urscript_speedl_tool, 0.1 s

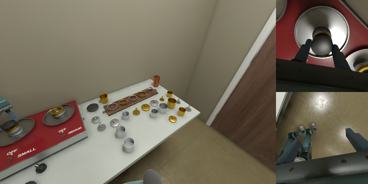R 433 184 197, 0 100 0, 99 0 -11, 110. L -628 437 327, 0 100 0, 53 0 85, 50. Base. Camera 568, 0 60 80, 100 0 0

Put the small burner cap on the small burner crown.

speedl(in_tool([0.000, 0.000, 0.000, 0.00, 0.00, 0.00]), a=5) # right
rq_move(0) # right
speedl(in_tool([-0.001, -0.002, 0.034, 0.00, 0.00, 0.00]), a=5) # left
rq_move(162) # left
set_base([0.000, 0.000, 0.00])
